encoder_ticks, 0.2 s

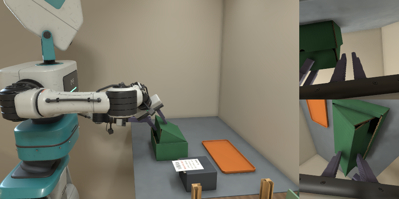R joints 91 11 -97 99 60 -52 -1, 498 146 130, 41 52 -75, -86 -4 -50, 47. L joints -26 48 -20 137 -53 -48 84, 450 276 113, 99 5 -11, -5 100 0, 17. Torso joints 391. Base. Camera 409 -970 542, 4 97 -25, 100 -4 -2
3086,2179,944,3173,2735,1461,2034,47,1754,2597,1816,3609,1445,1501,3006,17,391,0,0,2048

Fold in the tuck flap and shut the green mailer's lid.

3061,2182,920,3221,2592,1453,2116,46,1755,2596,1815,3609,1446,1499,3004,17,391,0,0,2048
